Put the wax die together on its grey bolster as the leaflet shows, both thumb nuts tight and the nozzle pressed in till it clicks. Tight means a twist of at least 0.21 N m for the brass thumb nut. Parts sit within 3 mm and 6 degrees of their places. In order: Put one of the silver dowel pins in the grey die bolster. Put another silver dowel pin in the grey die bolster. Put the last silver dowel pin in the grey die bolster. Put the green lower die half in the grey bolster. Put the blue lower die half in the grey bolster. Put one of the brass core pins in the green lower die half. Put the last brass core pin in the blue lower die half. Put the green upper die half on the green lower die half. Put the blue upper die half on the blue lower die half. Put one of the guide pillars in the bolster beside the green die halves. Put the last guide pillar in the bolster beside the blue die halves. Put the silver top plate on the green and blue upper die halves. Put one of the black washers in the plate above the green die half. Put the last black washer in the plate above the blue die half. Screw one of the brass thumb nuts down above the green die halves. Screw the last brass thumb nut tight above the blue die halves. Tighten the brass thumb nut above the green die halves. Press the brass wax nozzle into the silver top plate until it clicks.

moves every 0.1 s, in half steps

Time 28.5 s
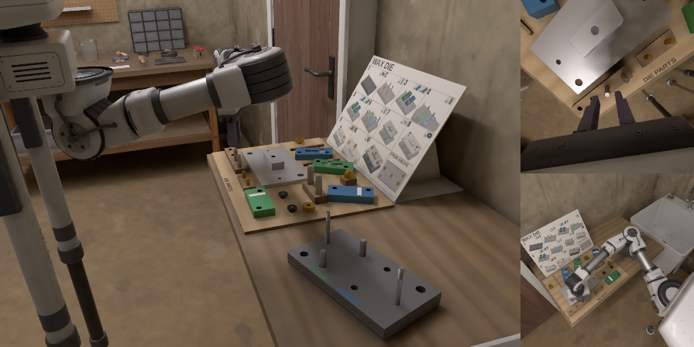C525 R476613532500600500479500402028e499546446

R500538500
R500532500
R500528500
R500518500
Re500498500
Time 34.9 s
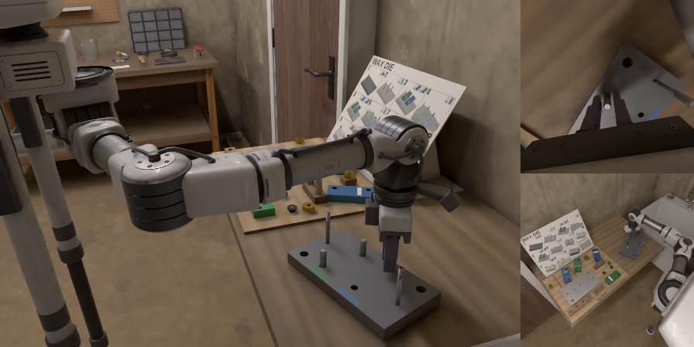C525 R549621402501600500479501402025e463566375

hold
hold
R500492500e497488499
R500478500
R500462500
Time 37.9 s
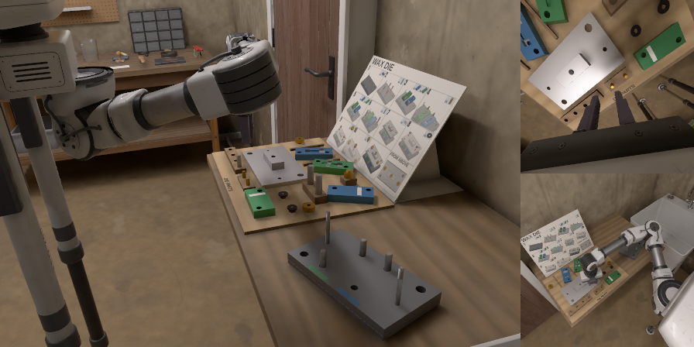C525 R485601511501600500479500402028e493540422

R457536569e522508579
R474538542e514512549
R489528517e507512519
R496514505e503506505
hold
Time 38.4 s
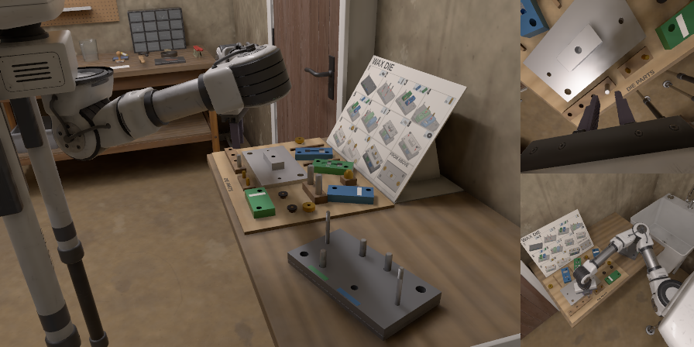C525 R479608521500600500479500402028e497542433

hold
hold
R500522500501498502500
R500544500
R500548500501500502500
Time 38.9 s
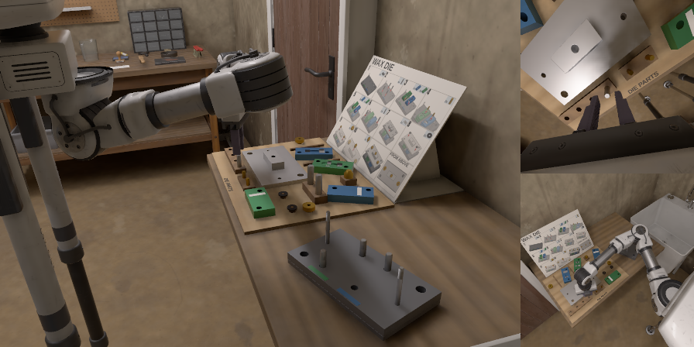C525 R479614521499600500480500402028e498545433

R500538500
R500532500
R498530501e503510505
R500518500e500502504
R500506500
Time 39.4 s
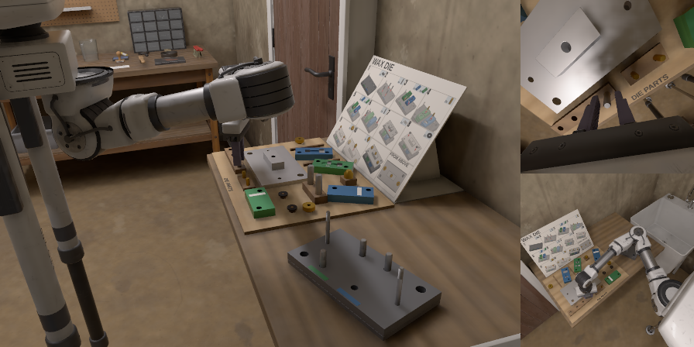C525 R479621521499600501480500402028e499549434

hold
R500500500500500500472
hold
hold
hold
hold
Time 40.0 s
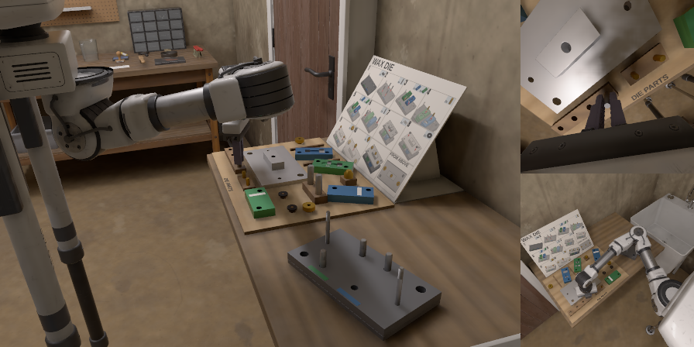C525 R479621521499600501480500402011e498549434

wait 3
R500486500
R500470500
R502452499
R503442496
R508428485
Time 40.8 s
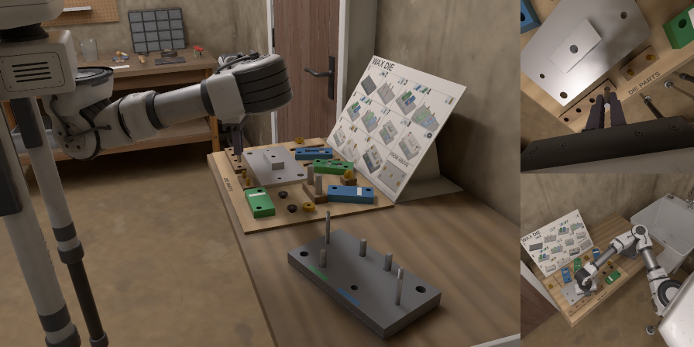C525 R479612521499600501479501402011e497545433

R515420468e481462458
R525428444e474468437
R533444425e470482419
R540464408e464498404
R544478401e460508399
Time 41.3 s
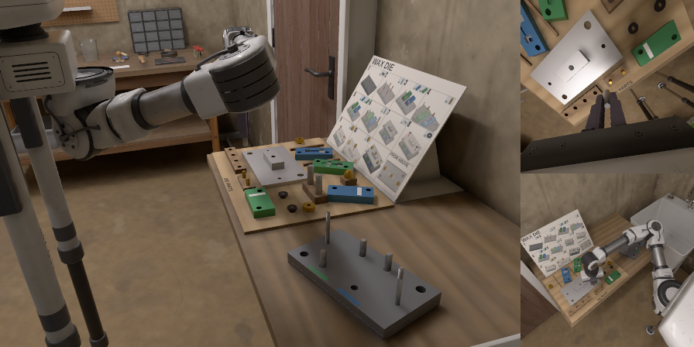C525 R485596505500600501480501402011e490539415

R546490396e454516400
R547498393
R547500393
R547500393
R547500395e439520425
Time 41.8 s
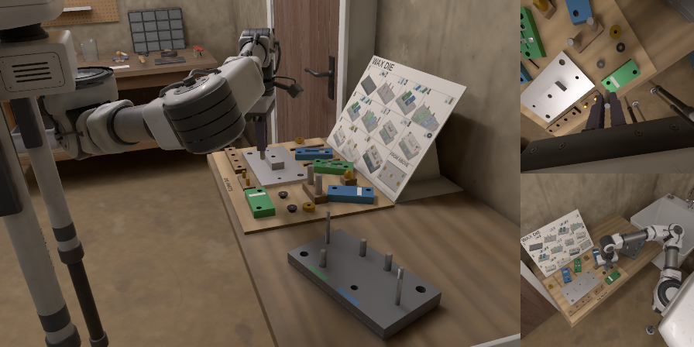C525 R497595478499600501480501402011e476546390

R547500395e440518434
R548500392e438516440
R548500392
R547500393
R547500395
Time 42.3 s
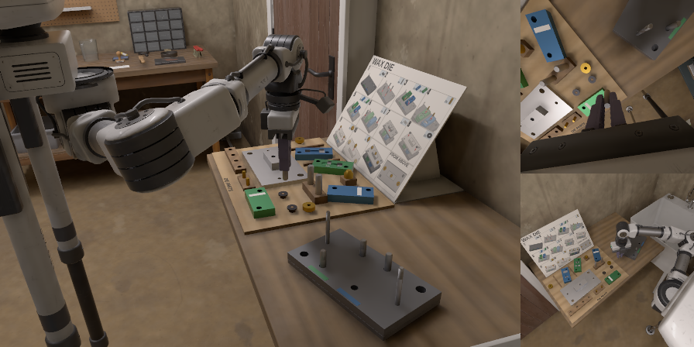C525 R508595450499600501480501402011e460552375

R547500395e455514469
R547500393e451486474
R547500393e454472481
R547500393e463482485
R547504395e476502488
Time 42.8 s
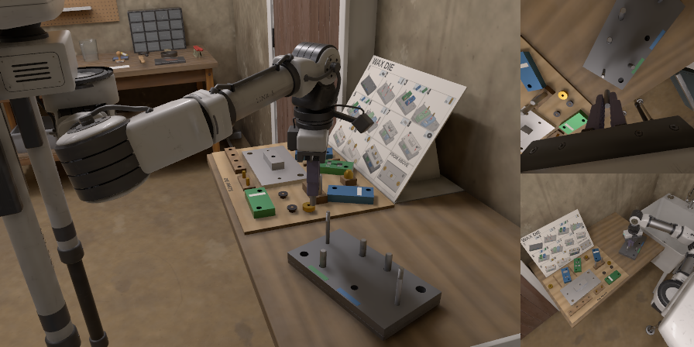C525 R520595422499600501480501402011e449550369

R547508398e484510490
R544516401e492516493
R542528407e495522494
R537546418e500526496
R529558434e500532496
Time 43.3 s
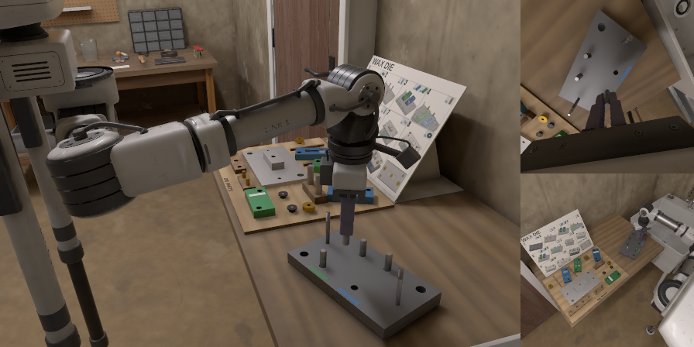C525 R530601396500600501480501402011e446555367

R518556460e501526497
R509544482
R503524496
hold
hold
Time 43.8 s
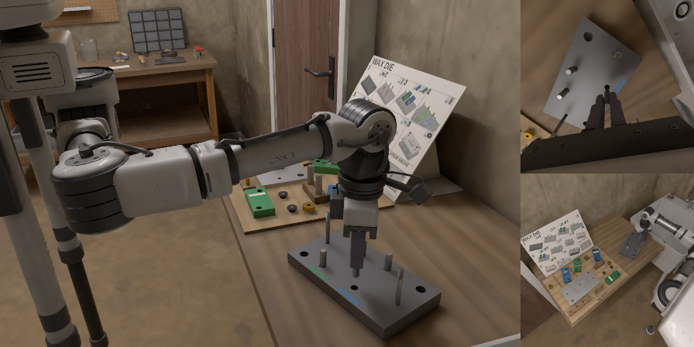C525 R532610391500600501480501402011e446560366

R501500502
R501504502
R500522500499502498500
R500538500
R500540500
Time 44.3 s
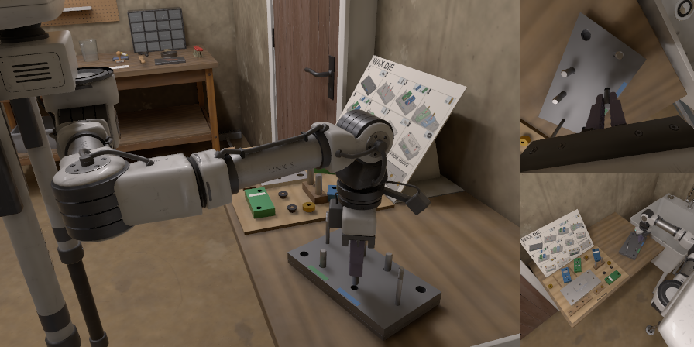C525 R532615391501600501479501402011e446562366

R500532500
R500526500
R500524500
R500516500
hold
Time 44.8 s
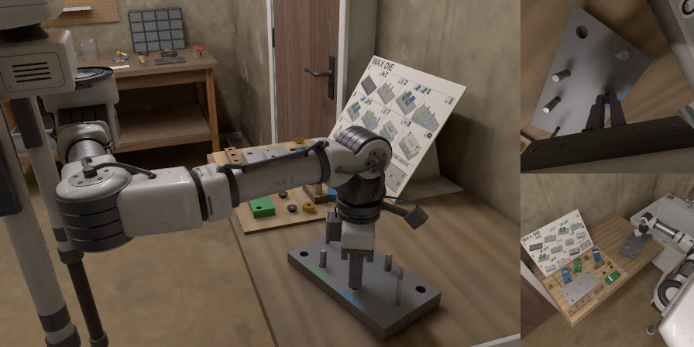C525 R532620391501600500479501402011e446566366

hold
R500506500498500501514
R500506500498500501511
hold
hold
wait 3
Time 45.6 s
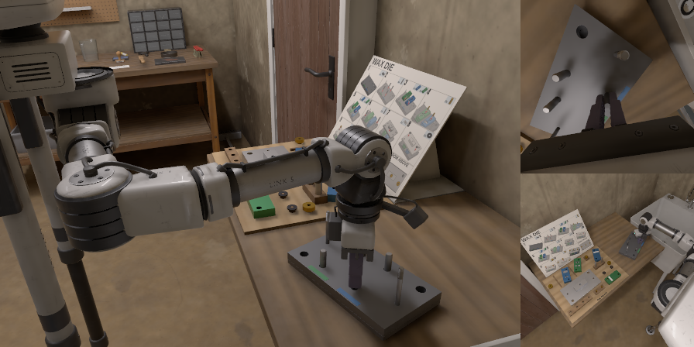C525 R532620391501600500479500402011e446566366

hold
hold
R500498500
R500490500
R500478500
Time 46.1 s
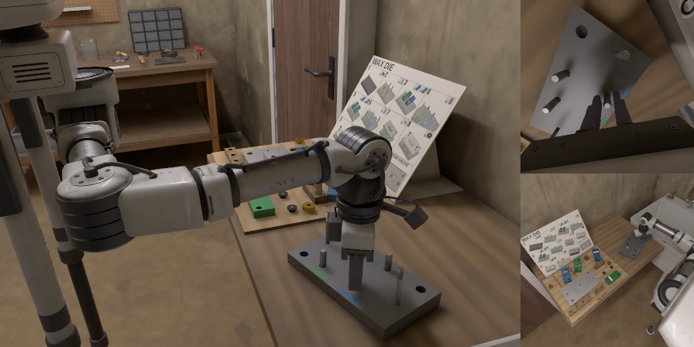C525 R532620391500600500479500402022e446566366

R500466500e501474502
R500456500
R501448511
R504438529
R505442554500502500500
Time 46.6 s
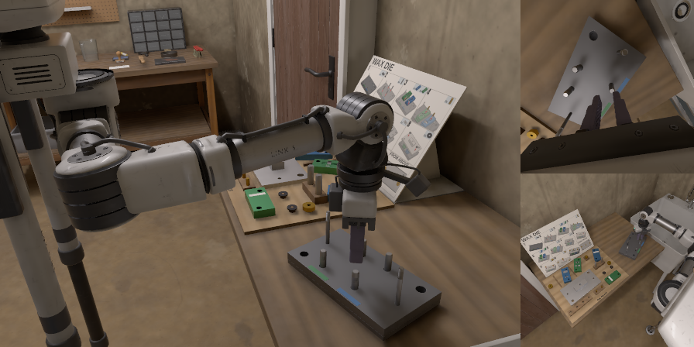C525 R533607395501600500479500402022e447559367

R504456579e529472517
R504474597500502500540e538480521
R506484605500502500540e545484526
R506494609502504499540e549492531
R507498611502504499540e551492534
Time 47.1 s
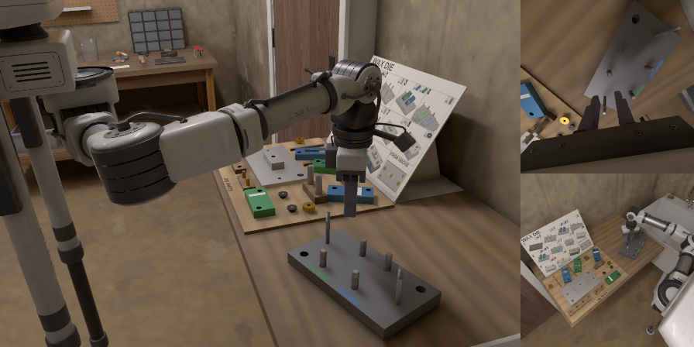C525 R535601420501600500476500403034e457554373

R507500611502502499539e553494538
R507500611500502500500e556494543
R505500612500504500500e559494551
R505500612e559496555
R507500611503502501500e557494559
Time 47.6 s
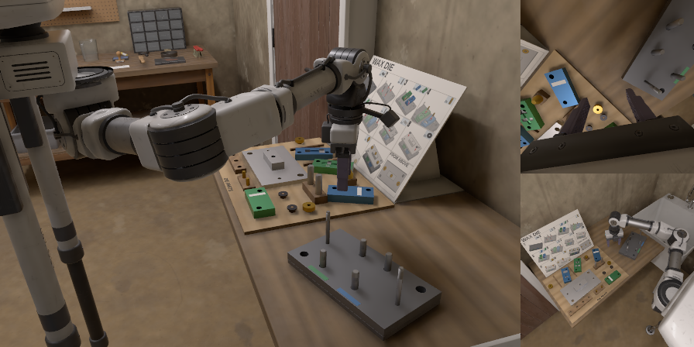C525 R537601449501600500474500404066e473552384

R507500611503502501500e554492562
R507500611502504499500
R507500611
R507500611500504500500
R507500611e546494582
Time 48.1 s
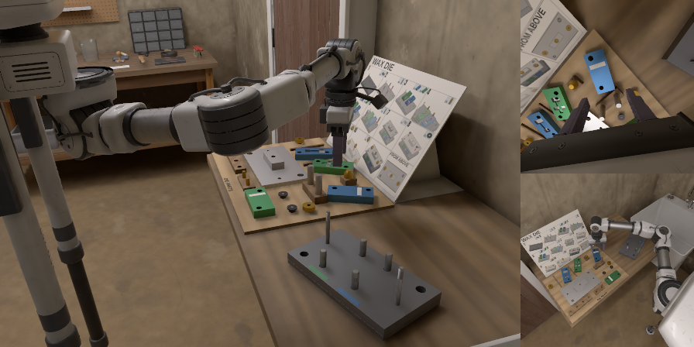C525 R540601478500600500470500404066e487551403

R507502611502502499500e540492583
R506506609502502499500
R504512606502504499500
R504520601
R506536591e523512580
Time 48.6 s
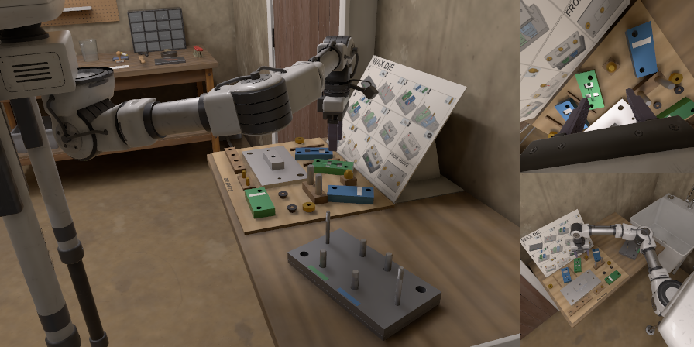C525 R542604505500600501468501405066e497552425

R504552579500502500500e517518568
R503556555e512528546
R501548529e507526523
R500532509
R501514502
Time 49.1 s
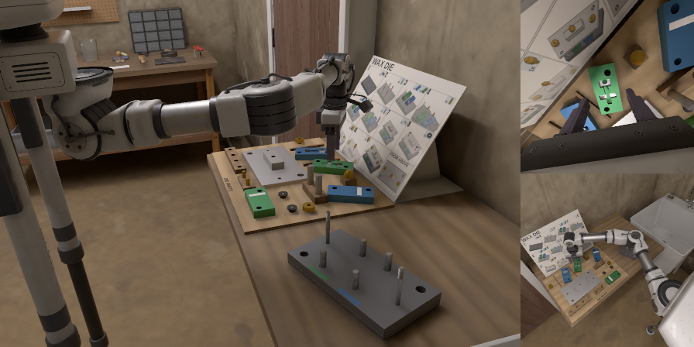C525 R543616515500600501467501405066e500557436

hold
hold
hold
hold
R498524501
R496546502
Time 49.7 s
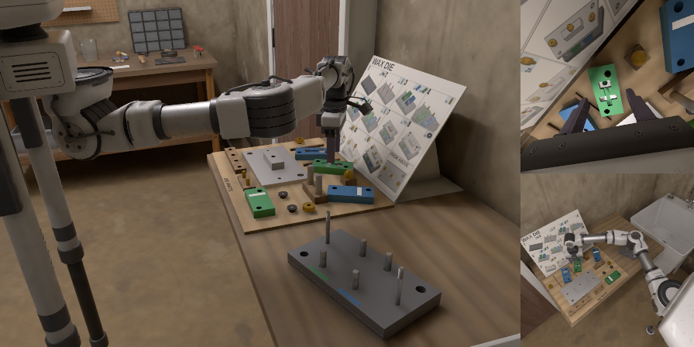C525 R543619515500600501467501405066e500559436

R496556502500502500500
R498546501
R500528500
hold
hold
R500498500500500500460
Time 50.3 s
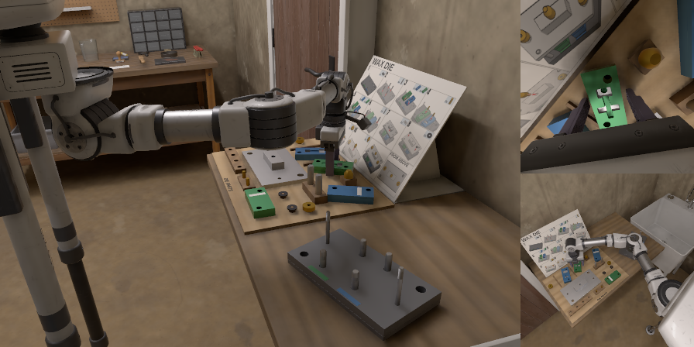C525 R543627515500600501466501406066e501564436

R500500500500500500460
R500500500500500500460
R500500500500500500460
R500500500500500500460
R500500500500500500490
R500500500500500500490
R500500500500500500490
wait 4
R500486500
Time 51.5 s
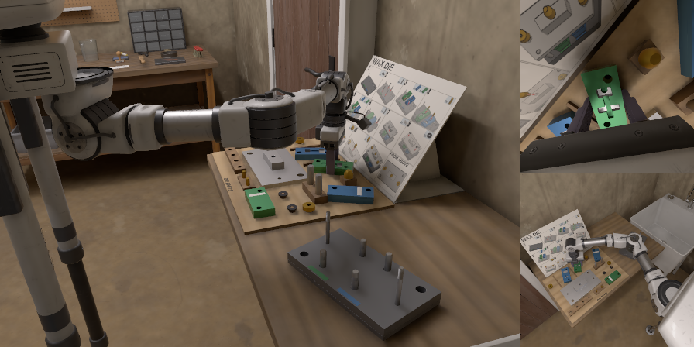C525 R543627515500600501467501406050e501564436

R500468500e499476503
R501442497500498500500
R500420491
R499410476500494500500
R496412462500490500500e489456465
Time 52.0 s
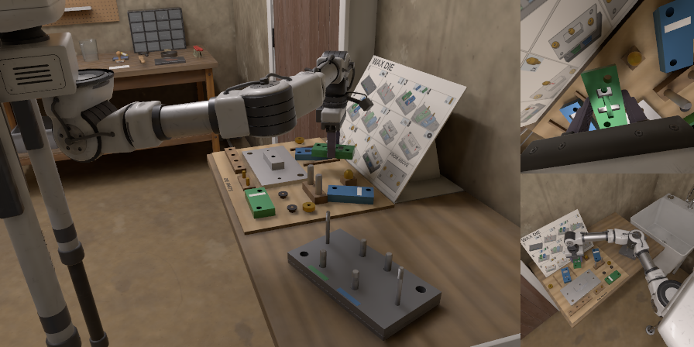C525 R543612513500600501469501405050e500556434

R494422440500486500500e485458449
R494434422500482500500e480466434
R494456404498476501500e473480422
R493472394498474501500e470492414
R490488388498472501500e465502410
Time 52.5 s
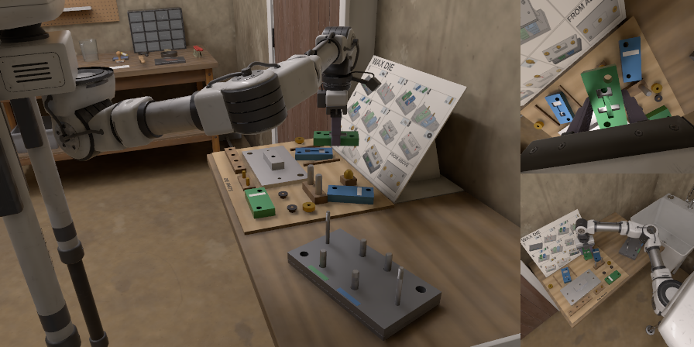C525 R540597492501600501486501401050e493549416

R489496386500472500500e457504407
R491500386500472500500e452506410
R490498384499472503500e451510417
R490498384499472503500e450512424
R491498386498472501500e445510427
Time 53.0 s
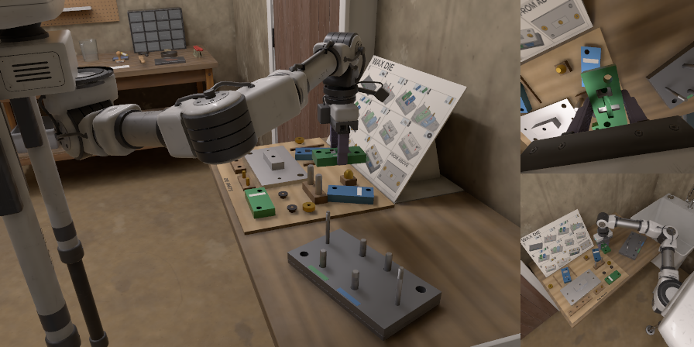C525 R537597463500600501512501401050e481552394

R491500386500472500500e443510432
R491498386500472500500e440512436
R491500386500472500500e438514440
R489504386498472501500e440510448
R491510390498472501500e442516453
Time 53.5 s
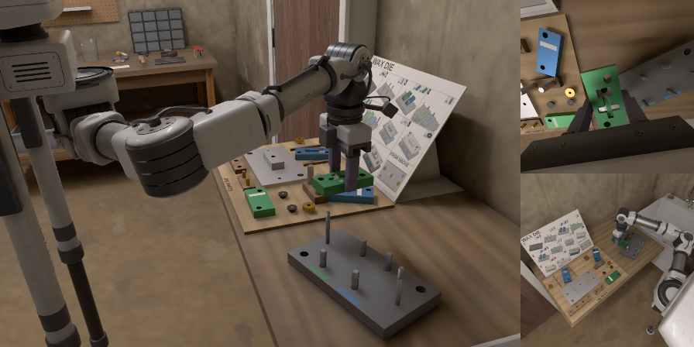C525 R534597436501600501534501406050e465555377

R491516395498474501500e445520458
R491530403500476500500e451526465
R492542419500480500500e456524471
R496546448500486500500
R498538474
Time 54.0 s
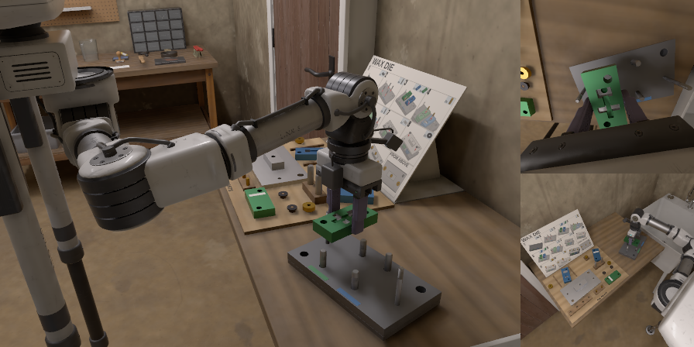C525 R531606411500600501554501416050e453561369

R498522492
hold
hold
hold
R501512502
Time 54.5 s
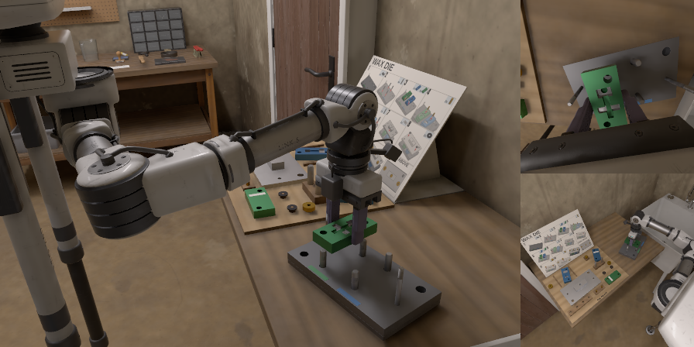C525 R531609410500600501554500416050e452563369

R500526500
R498532501
R498526501
R498522501
R500520500
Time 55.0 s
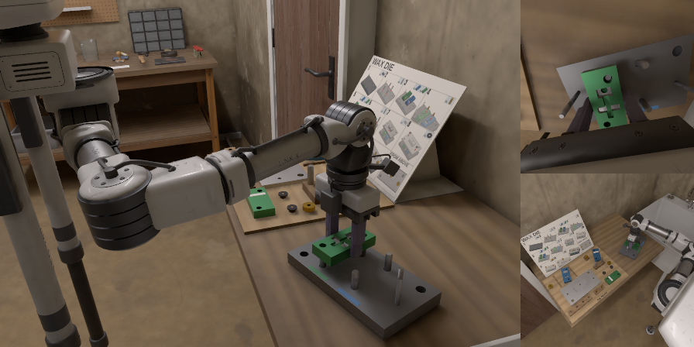C525 R531617410500600501554501416050e452567368

R500522500
R500522500e500506500
R500522500e500504500
R500520500
R500512500
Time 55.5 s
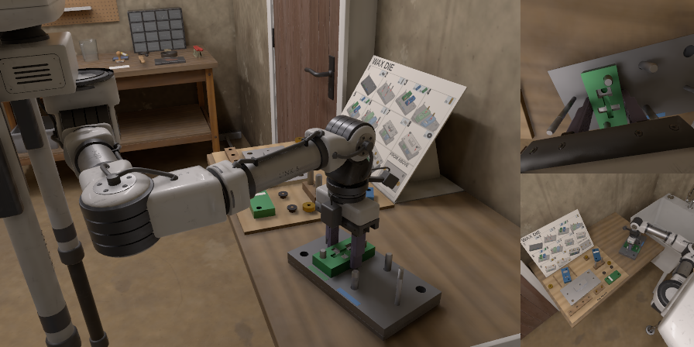C525 R531622410500600501554501416050e452569368

hold
hold
R500504500499500498515
R500504500499500498509
hold
hold
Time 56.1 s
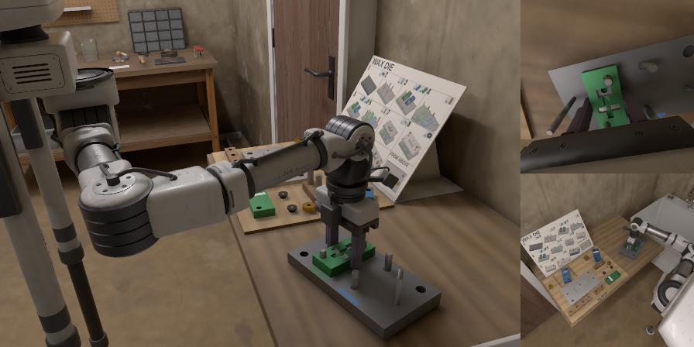C525 R531622410501600501554500416057e452569368

hold
hold
R500494500
R500480500
R500464500
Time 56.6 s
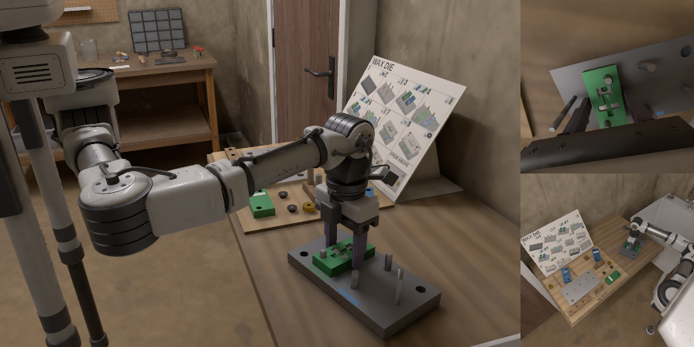C525 R531620410501600500554500416059e451569368

R500450500
R500436504500496500500e504464503
R499420512500492500500e507454505
R500412527501486502507e514452511
R499414543501478502500e523450518
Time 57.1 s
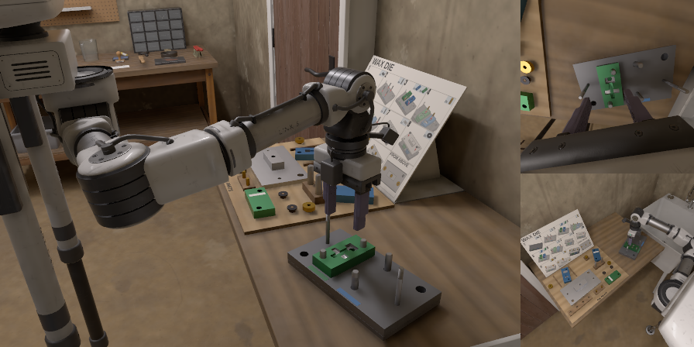C525 R531601414501600501560500420059e453560370

R499426559498468501500e526436525
R497438578500458500500e531442529
R496456594500450500500e540462534
R497476605500444500500e551488539
R498490611500442500500e556496543
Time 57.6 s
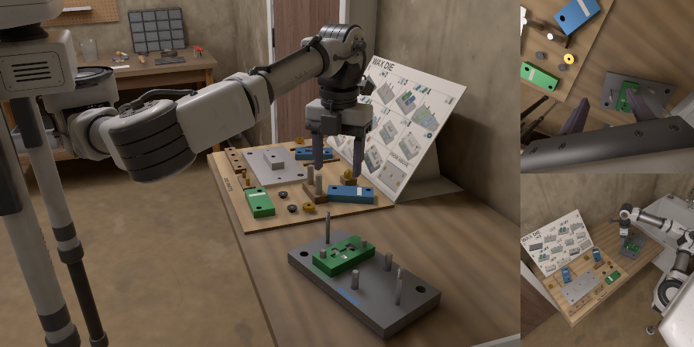C525 R531589436501600500588499452066e463549377

R496498612500440500500e559500549
R495498613500438500500e559500555
R495500613500438500500e560502559
R497500614500440500500e558500565
R497500614500440500500e559504571
